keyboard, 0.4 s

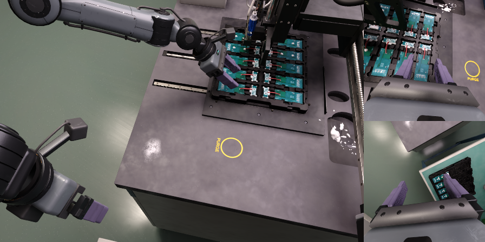R -193 466 115, 11 99 4, 88 -8 -46, 94. L 146 666 540, 69 70 -15, -21 0 -98, 54. Base. Camera 1620, -2 87 50, 100 2 0

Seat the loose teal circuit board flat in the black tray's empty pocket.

L> a22 r27 w5 z35
